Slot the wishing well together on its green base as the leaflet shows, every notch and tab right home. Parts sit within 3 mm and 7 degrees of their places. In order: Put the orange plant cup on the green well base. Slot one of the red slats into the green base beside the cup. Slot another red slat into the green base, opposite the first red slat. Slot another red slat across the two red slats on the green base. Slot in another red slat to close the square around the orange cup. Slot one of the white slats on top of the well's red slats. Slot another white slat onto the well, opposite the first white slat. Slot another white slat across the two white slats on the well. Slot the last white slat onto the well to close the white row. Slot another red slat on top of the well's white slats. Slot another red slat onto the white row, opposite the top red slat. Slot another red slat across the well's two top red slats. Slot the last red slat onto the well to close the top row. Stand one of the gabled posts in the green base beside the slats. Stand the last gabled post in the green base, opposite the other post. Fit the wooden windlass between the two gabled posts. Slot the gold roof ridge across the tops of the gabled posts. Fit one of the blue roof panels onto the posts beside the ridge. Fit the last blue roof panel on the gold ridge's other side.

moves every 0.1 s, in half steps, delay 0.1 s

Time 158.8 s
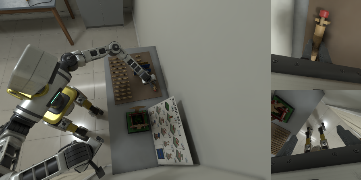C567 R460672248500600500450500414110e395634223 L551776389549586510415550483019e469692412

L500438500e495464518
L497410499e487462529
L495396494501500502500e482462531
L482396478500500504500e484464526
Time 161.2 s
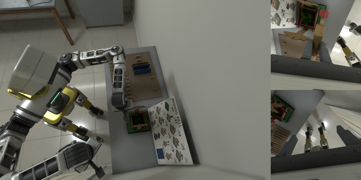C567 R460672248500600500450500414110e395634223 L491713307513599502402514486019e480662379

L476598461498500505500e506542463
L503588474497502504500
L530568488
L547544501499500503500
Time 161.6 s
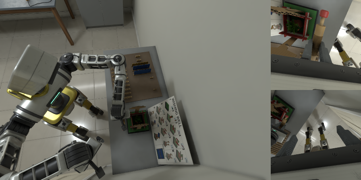C567 R460672248500600500450500414110e395634223 L489732299509600501401509486019e481671371

L557522507
L559510511
L560508513
L555508513
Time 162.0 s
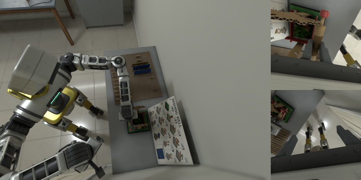C567 R460672248500600500450500414110e395634223 L501737301508600501401508486019e482676371

L546506511
L527502505
hold
hold
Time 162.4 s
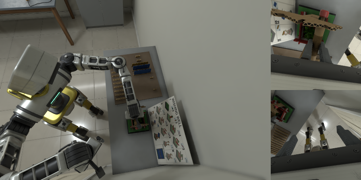C567 R460672248500600500450500414110e395634223 L509738303508600501401508486019e482677370

L500500500
hold
L503504501
L505506502
L510508502
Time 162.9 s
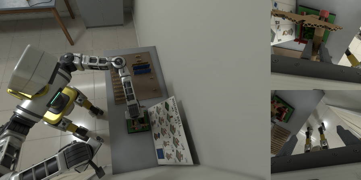C567 R460672248500600500450500414110e395634223 L509738303508600501401509486019e482677370

L510508502
L509508500
L509506500
L510506502
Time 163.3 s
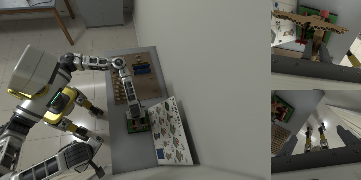C567 R460672248500600500450500414110e395634223 L511740303508600501401509486019e482678370

L510506502
L507506501
L509506500
L510506502
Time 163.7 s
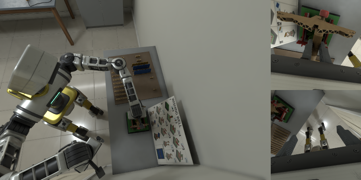C567 R460672248500600500450500414110e395634223 L513741303508600501401508486019e482679369

L507506501
L504506500
Le500492500
hold
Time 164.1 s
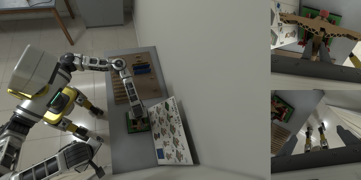C567 R460672248500600500450500414110e395634223 L514743304508600501401509486019e482680369

hold
hold
L500500500500500500513
hold
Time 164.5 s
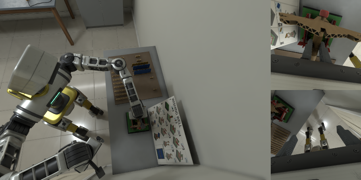C567 R460672248500600500450500414110e395634223 L514743304509600501401509486019e482678369

hold
L498480501
L496452500
L493422499
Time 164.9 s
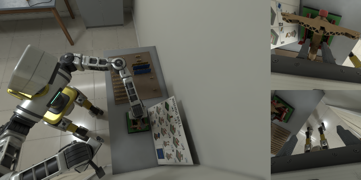C567 R460672248500600500450500414110e395634223 L514740304509600501401509486032e482678369

L490404498
L493408499
L496430500
L497460499
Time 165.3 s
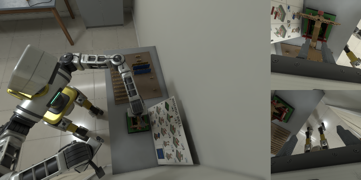C567 R460672248500600500450500414110e395634223 L513721303509600501401509486032e481670370

L497486499
hold
L500500500
L500500500500500500488
L501482506500498500500
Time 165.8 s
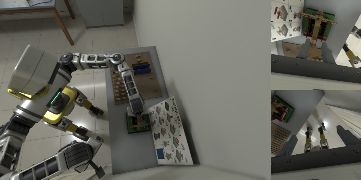C567 R460672248500600500450500414110e395634223 L512718303509600501401509486032e481668370

L502458517500494500500e497476513
L503462547499484498500e497478544
L507492581497472499500e496492578
L508520603497466499500
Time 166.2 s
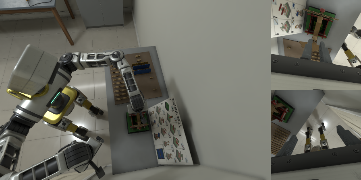C567 R460672248500600500450500414110e395634223 L513712308509600501402509480020e480664374

L507530606497464499500
L507536604498464501500
L507538604496464502500
L507538606496464502500
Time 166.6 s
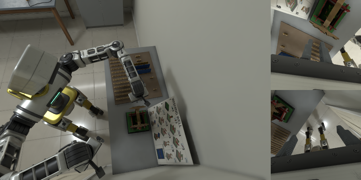C567 R460672248500600500450500414110e395634223 L514717330510600501411509456020e478668394

L507536606497464499500
L507536606497464499500e461512575
L507538604498464501500
L507536604498464501500
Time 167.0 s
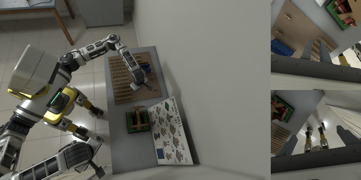C567 R460672248500600500450500414110e395634223 L516725353509600501426508433020e471672412

L507538606497464499500
L507536606497464499500
L507536606497464499500
L507536606497464499500
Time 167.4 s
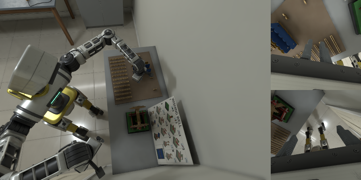C567 R460672248500600500450500414110e395634223 L517733375509600501447506416020e461676425

L507538604498464501500
L507538604498464501500
L507536604497464499500
L507536606497464499500
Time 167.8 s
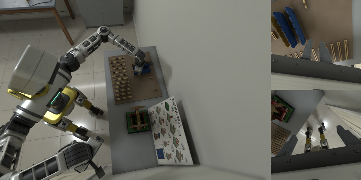C567 R460672248500600500450500414110e395634223 L518741398508600502471504404020e452679433

L507536606497464499500
L509536605499464498500
L508538603499464498500
L505548596497466499500
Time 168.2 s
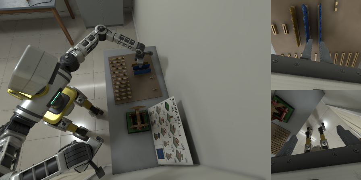C567 R460672248500600500450500414110e395634223 L520749420508600502498502400020e447680436

L504560585497470499500
L504564558499480498500e519506488
L503556530e521506488
L502536508500498500500
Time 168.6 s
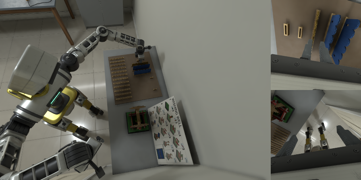C567 R460672249500600500450500414110e395634223 L521761438508600502519500402020e449681435

L501514502
L500502500
hold
hold
L500510500
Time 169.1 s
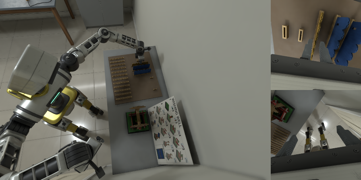C567 R460672248500600500450500414110e395634223 L521766439508600502520500402020e451682434

L499526498
L499534498
L499532498
L500520500
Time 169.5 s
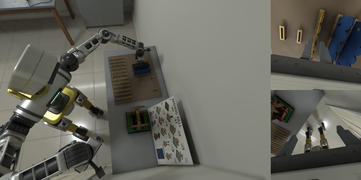C567 R460672248500600500450500414110e395634223 L521770439508600502520500402020e452684433

L500508500
L502500499499500498500
L500500500
hold
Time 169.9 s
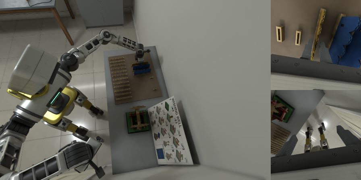C567 R460672248500600500450500414110e395634223 L521773439509600502520500402020e453684432

L500500500500500500480
hold
hold
hold
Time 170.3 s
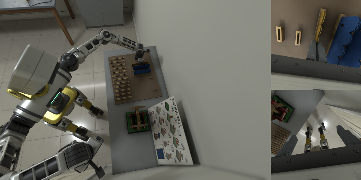C567 R460672248500600500450500414110e395634223 L521773439509600502520500402003e453684432

hold
L500480500
L500452500
L498422492500502500500
L499404480500506500500
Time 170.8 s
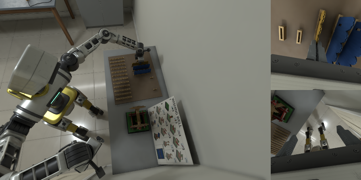C567 R460672248500600500450500414110e395634223 L521768439509600502520500402003e451683433

L498408456500514500500
L498428428501526502500
L496446406501532502500
L495456395498536501500
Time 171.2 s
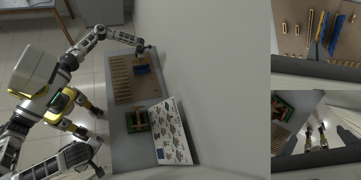C567 R460672248500600500450500414110e395634223 L521750430509600501510500400003e446680437

L494458394498536501500
L494460394500536500500
L494460394500538500500
Re500500500 L495460395498538501500e533488477
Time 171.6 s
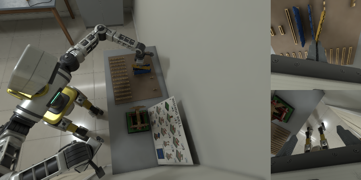C567 R460672248500600500450500414110e395634223 L520741408509600499483500401003e448679436

L495460395498536501500
L494458394500536500500
L494460394500536500500
L495460395500536500500
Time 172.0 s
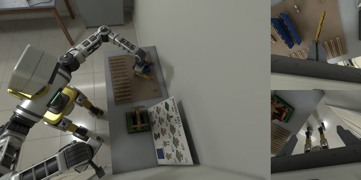C567 R460672248500600500450500414110e395634223 L518732385509600496457500410003e456676430

L494460394500536500500
L494460394500536500500e546478444
L495460395498536501500e545472438
L495460395498536501500
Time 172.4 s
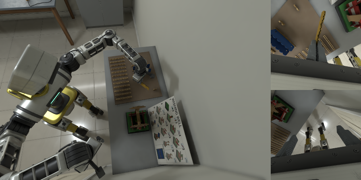C567 R460672248500600499450500414110e395634223 L517723362507600495434501425003e466673419

L495460395500536500500
L495460395500536500500
L494458394500536500500
L493458394500538500500
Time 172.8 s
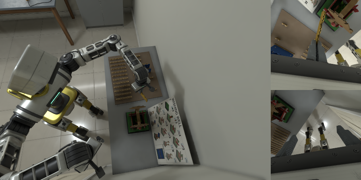C567 R460672248500600500450500414110e395634223 L516714340505600493416500445003e475668404

L493460396499538498500
L493462396499536498500e516476405
L494478402500532500500e509480409
L495502413500530500500e505494420
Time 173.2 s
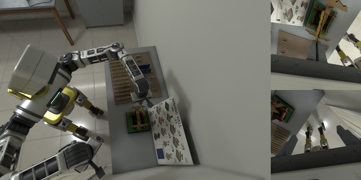C567 R460672248500600499450500414110e395634223 L515706317503600492405500470003e480664384

L498526441499520498500
L499542471497510499500
L501536493
hold
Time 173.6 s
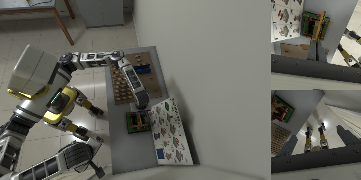C567 R460672248500600500450500414110e395634223 L514710304502600491401500485003e481665372

hold
hold
hold
L501502502
L501504502503500501500
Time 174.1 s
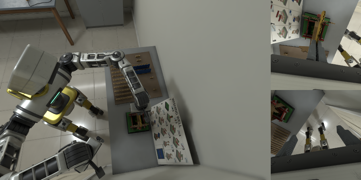C567 R460672248500600500450500414110e395634223 L514712304502600491401500486003e481666372

L500508500
L500512500
L500512500
L500512500
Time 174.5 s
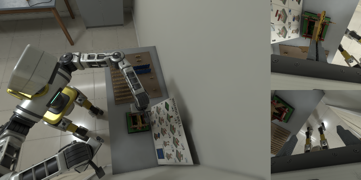C567 R460672248500600500450500414110e395634223 L515713304501600492401500486003e481667372

L500508500
hold
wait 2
L500502500
L498504501
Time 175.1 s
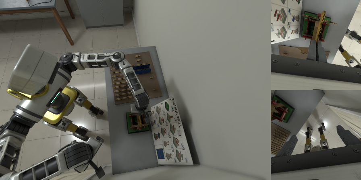C567 R460672248500600500450500414110e395634223 L515715304501600492401500486003e481668372

L498506501
L500508500
L500510500
L500510500
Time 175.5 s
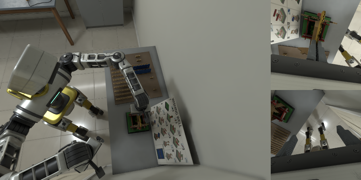C567 R460672248500600500450500414110e395634223 L514716304501600492401500486003e481668372

L500510500
L500510500
L500510500
L500510500
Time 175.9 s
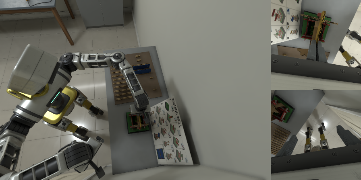C567 R460672248500600500450500414110e395634223 L514718304501600492401500486003e481669373

hold
hold
hold
L500504500501500502510
